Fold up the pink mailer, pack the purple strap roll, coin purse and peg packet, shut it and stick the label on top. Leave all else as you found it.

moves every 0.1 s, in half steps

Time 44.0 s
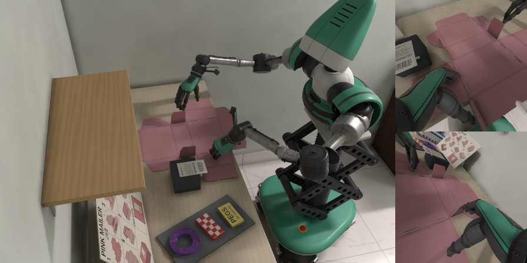C543 R488806630497599484438485423096t515487623i521606624m504606625r487607622l472604602e579782683 L528813562526585546594467507096t515512623i522394624m504394625r488393621l472396602e595749479

hold
hold
Ri500498501
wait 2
Ri500498501
hold
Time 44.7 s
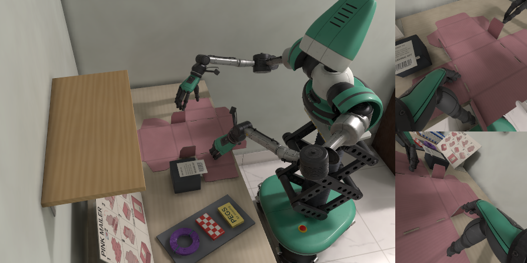C543 R488806630497599484438485423096t515488623i521606624m504606625r487607622l472604602e580782683 L528813562526585546594467507096t515512623i522394624m504394625r488393621l472396602e595749479

Ri500498501
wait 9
Ri499500500
hold
hold
Lr498498500
R497502500502500499500
Ri501500500
hold
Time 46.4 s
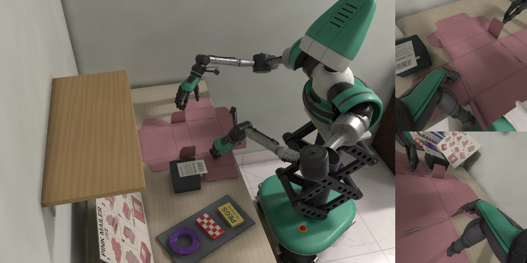C543 R488806630497599484438486423096t515488623i521606624m504606625r487607622l472604602e579782683 L528813562526585546594467507096t515512623i522394624m504394625r488393622l472396602e595749479

R510500510495498496500
R530494532486496490500
R552496546478496486500
R567508539474496487500
R573524524472494485500i500502499
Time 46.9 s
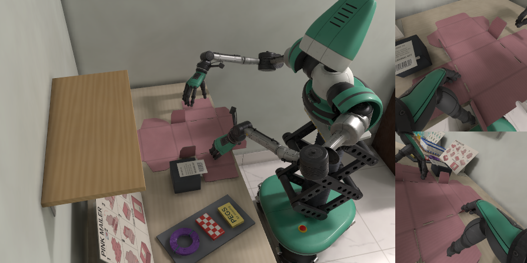C543 R499807637505595469439479424096t515488623i521604625m504606625r487607622l472604602e587783689 L528813562526585546594467507096t515512623i522394624m504394625r487393622l472396602e595749479

R575534513471494484500
R575538508473494482500
R575540508474494484500
R561550506478494486500 Lr498497499
R532574504487496492500
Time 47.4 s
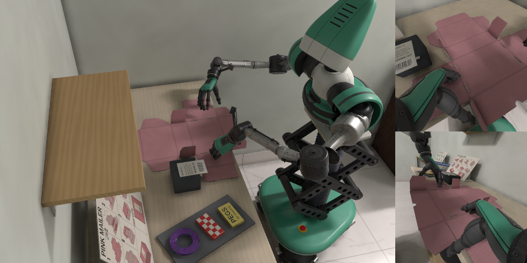C543 R517817639518585450439470427096t515488623i521602625m504606625r487607622l472604602e602789692 L528813562526585546594467507096t515512623i522394624m504394625r487393622l472396602e595749479

R510578497494506495500
R505548489495522496500
R507512485495530489500
R505496487500524476500
R497488490505516465500r497497501
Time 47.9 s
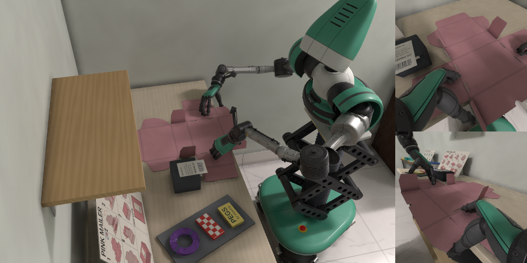C543 R519824637516581444426472438096t512486622i521602625m504607625r490610620l472604602e609793690 L528813563526585546594467507096t515512623i522394624m504394625r487392621l472396602e595749479

R495484489508514460500r497496502
R495484486510516459500t506503501r496496502 Lr499499500
R496484483511520460500t507504502r496495502
R496488481513524464500t508504502r495495502
R496490481517528468500t506504502
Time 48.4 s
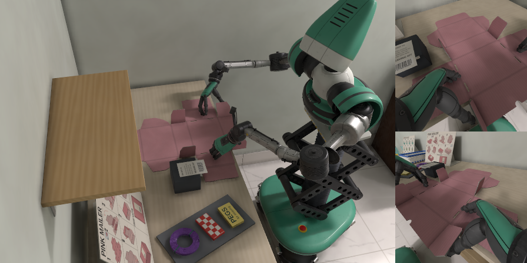C543 R518818634534578447413504450096t516487623i521602625m504606625r490608621l472604602e603787694 L528813562526585546594467507096t515512623i522394624m504394625r487393621l472396602e595749479

R497494478522528472500t504503501r495495501
R497496478524530475500r494495501
R495500476525532477500
R495502476525534480500t500501500r493495502 Lr498499500
R497504478523536484500t500501500
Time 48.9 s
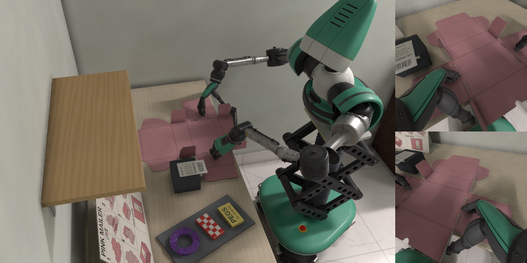C543 R517815628533582453406524477096t517489623i521602625m504606625r490606621l472604602e598781697 L528813562526585546594467507096t515512623i522394624m504394625r488393621l472396602e595749479

R497508478522536487500r492496502
R497510478523538491500t501500500
R498514477524538495500t501500500r492496501
R499518478523536501500t500499500r492497501 Lr498500500
R499522481520534508500
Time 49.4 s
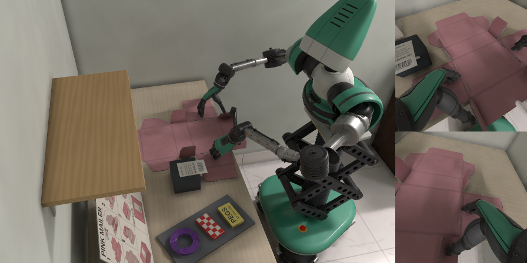C543 R516816623519591462404524510096t515488623i521602625m504606625r487605622l472604602e594781695 L528813562526585546594467507096t515512623i522394624m504394625r488393621l472396602e595749479

R500526483519532513500r493498501
R502528486518530519500t501502500
R504526488514522517500r494500501 Lr498500501
R501520494506514508500r495500500
R499502506t501502500r495500500
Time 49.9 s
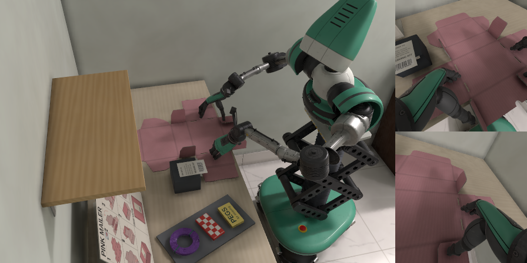C543 R515819620498596471405507529096t515489623i521602625m504606625r485606622l472604602e595786691 L528813562526585546594467507096t515512623i522394624m504394625r488393622l472396602e595749479

R495472521499502496500r496500500
R491444539t500503500e494462526
R486424556t500503501r503501500
R488436555t499500501r504501500
R493466532t499498501r504501499
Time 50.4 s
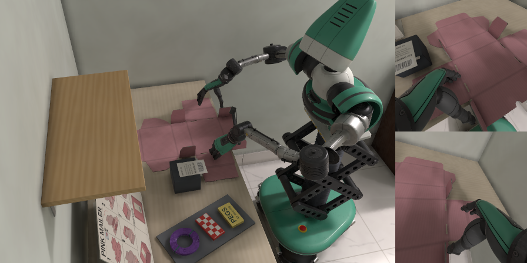C543 R513806631500596471405509529096t515491624i521602625m504606625r486607622l471604602e595777698 L528813562526585546594467507096t515512623i522394624m504394625r487393622l472396602e595749479

R497490510t499496500
Rr501500500 Lr498499499
Rr501500500
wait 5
Lr498499501
hold
hold
